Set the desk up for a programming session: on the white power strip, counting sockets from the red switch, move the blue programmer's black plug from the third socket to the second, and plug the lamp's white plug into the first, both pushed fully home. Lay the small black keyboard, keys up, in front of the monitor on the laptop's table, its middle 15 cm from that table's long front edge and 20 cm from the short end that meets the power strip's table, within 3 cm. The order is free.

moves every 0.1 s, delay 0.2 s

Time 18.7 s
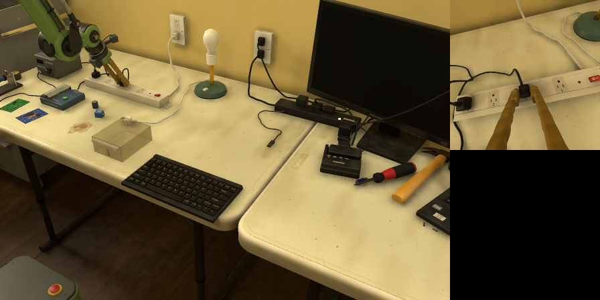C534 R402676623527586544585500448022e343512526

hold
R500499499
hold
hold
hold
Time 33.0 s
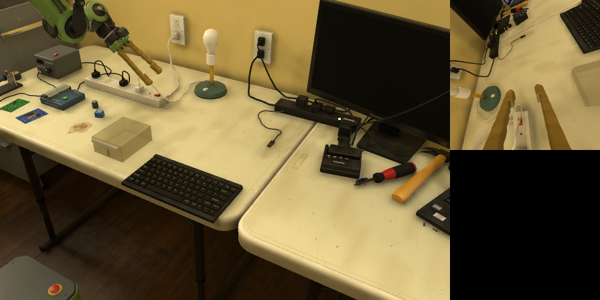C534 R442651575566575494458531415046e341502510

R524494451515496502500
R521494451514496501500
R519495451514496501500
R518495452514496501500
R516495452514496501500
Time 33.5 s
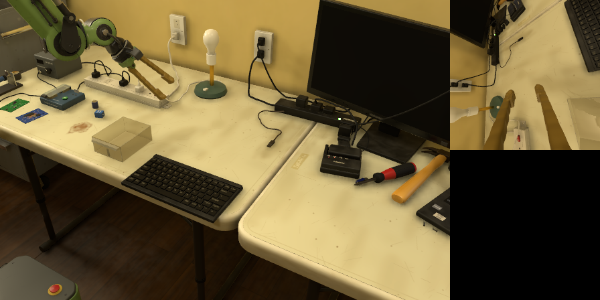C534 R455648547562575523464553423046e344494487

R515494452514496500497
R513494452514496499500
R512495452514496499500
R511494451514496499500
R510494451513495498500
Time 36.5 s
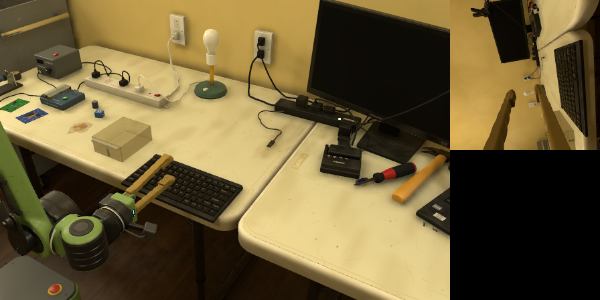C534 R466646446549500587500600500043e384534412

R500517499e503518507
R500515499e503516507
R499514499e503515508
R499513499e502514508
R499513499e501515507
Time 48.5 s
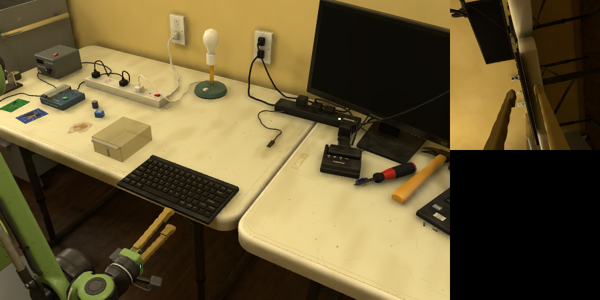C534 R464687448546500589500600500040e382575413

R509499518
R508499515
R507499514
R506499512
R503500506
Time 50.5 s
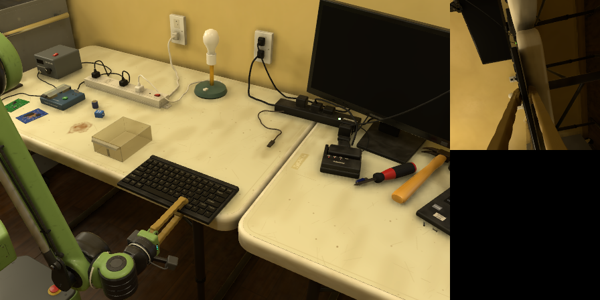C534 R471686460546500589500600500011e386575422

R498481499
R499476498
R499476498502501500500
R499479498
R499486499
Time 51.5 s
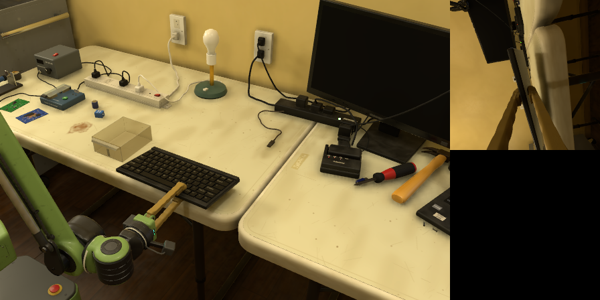C534 R471674460547501588500600499011e376565425

R516497489
R525497483
R531495480
R539495475
R544494472
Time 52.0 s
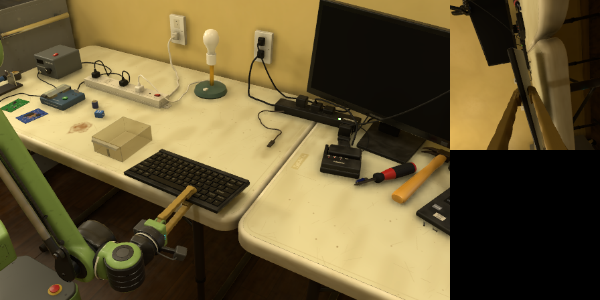C534 R479673454546501589500600499011e378567424

R546495471
R546495470
R546496469
R545497469502500500500
R545498469
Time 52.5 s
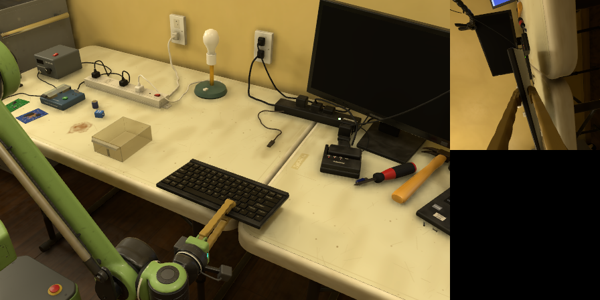C534 R504671439546501589500600499011e386576418

R545498468502500500500
R544499468
R544501467501500500500
R544501467501500500500
R543501467502500500500
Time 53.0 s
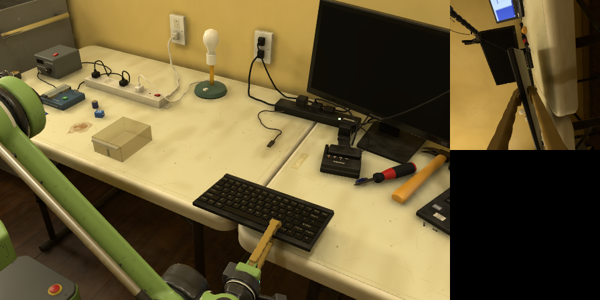C534 R529671421544500590500600500011e396593411

R541501469502500500500
R537503471502500500500
R527509479502500499500
R517515486
R508517493
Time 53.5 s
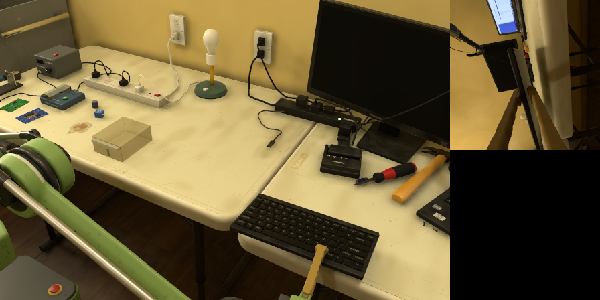C534 R551673404541501591499600499011e407621402

R502516497
R500513499
R499510499
R499510499
R499509500
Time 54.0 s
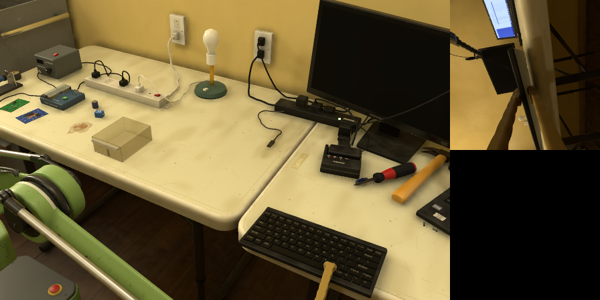C534 R554682402542500591501600500011e410635400

R500506500499500500500
hold
hold
R499499499499500500521
hold
hold
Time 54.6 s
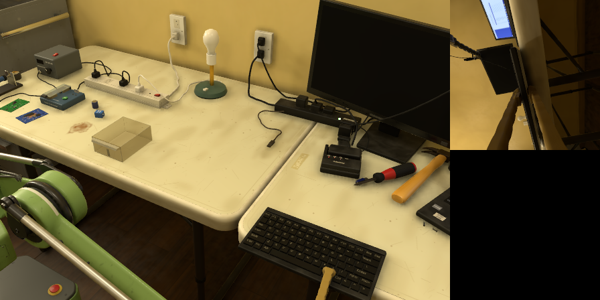C534 R554686402542499591500600501011e410638400

hold
hold
hold
hold
hold
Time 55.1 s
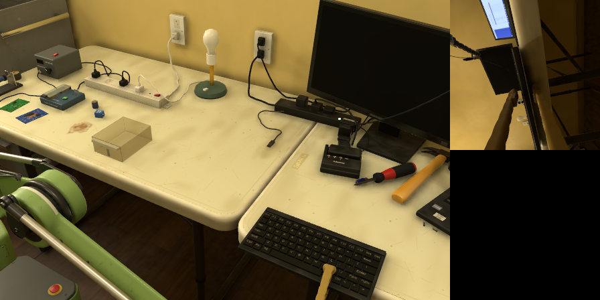C534 R554686401542500591500600500032e410637400

R496499491
R492499482
R489499478498500501503
R488499481495500503506
R488498492489501506500
R489497504482502509511
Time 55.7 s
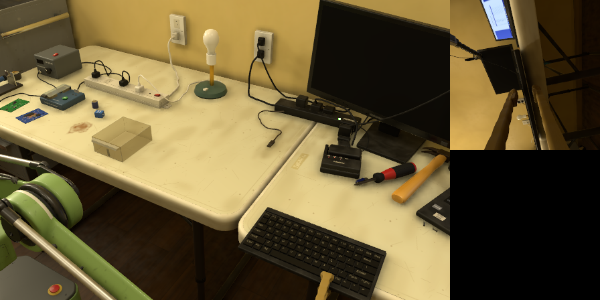C534 R551686395542502591499600499032e408637397

R489496511479502510500
R489497511478502511505
R488497512477502512500
R488496514476502512506
R488496513477502511500
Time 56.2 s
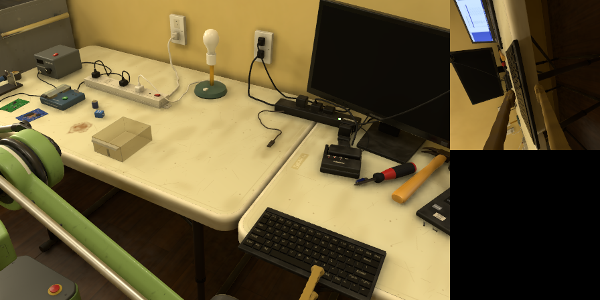C534 R545685397542536584483593469048e403612402

R489495512477502511505
R489496510478502511500
R489495510480502510503
R492496507484502508500
R494497506488502506500
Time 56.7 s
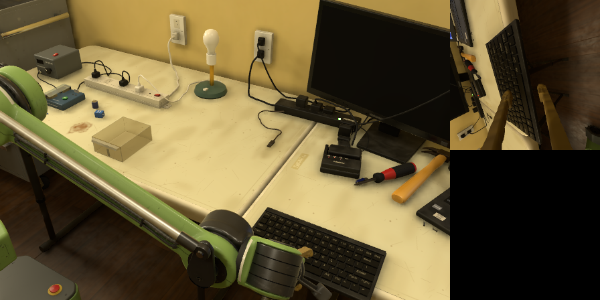C534 R539683404532575558463566435058e396589416

R497499502493501503500
hold
R500500499
hold
hold
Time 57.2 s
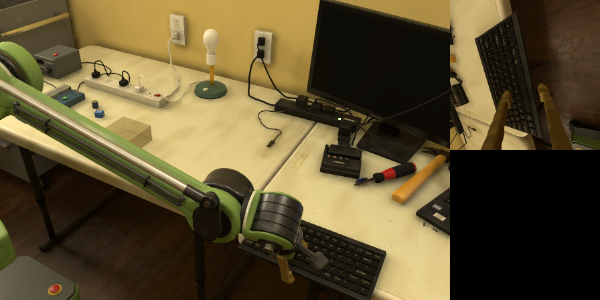C534 R536682407526587542456549425060e393582423

hold
R503500505
R507500511
R509500514
R509500515
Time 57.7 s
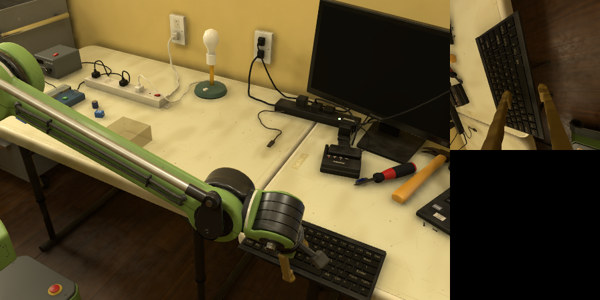C534 R538682409526587542456550425060e394582424

R512500518
R514499521
R515499523
R516499524
R515499523
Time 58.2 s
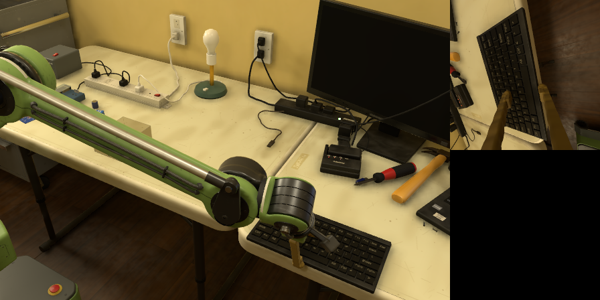C534 R544683419525587542456549425061e397585427

R515499524
R514500521
R512500518
R509499514
R507499510
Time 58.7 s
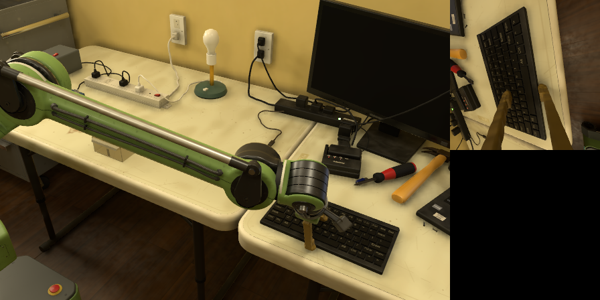C534 R553683431525587542455549425061e402590433

R503499505
hold
hold
hold
R496495493
R492488487501500500514
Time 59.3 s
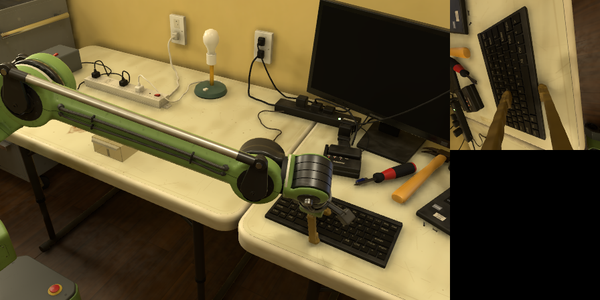C534 R556683435525587542456549425061e404592435

R489479481
R488474477500500500529
R487470476
R488471479500500500524
R489476483
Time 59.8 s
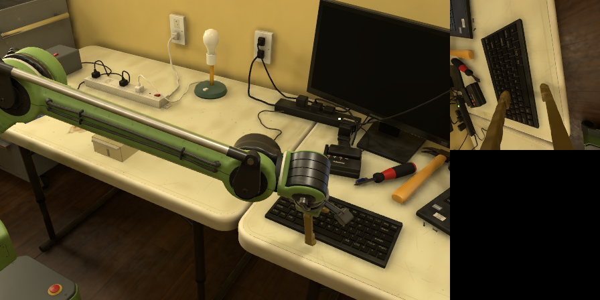C534 R551674428526587543456550426072e400587432

R493484487
R496492494
hold
hold
R500499499
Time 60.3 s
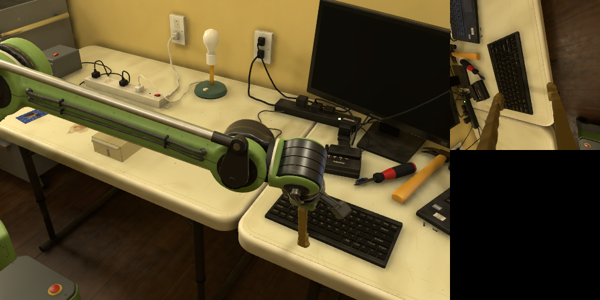C534 R547664420526587543456550426096e395582429

hold
hold
hold
hold
hold
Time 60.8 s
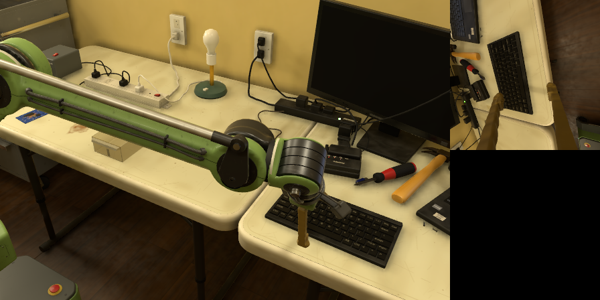C534 R547664420526587543456550426096e395582429

hold
hold
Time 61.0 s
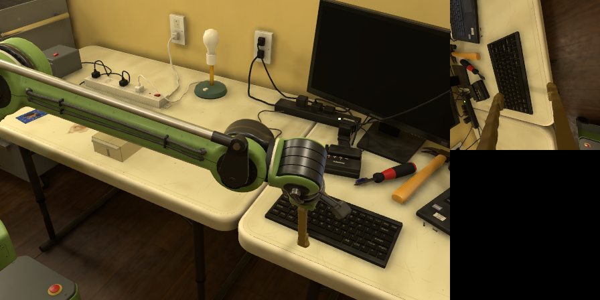C534 R547664420526587543456550426096e395582429

hold
hold
hold
hold
hold
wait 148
done
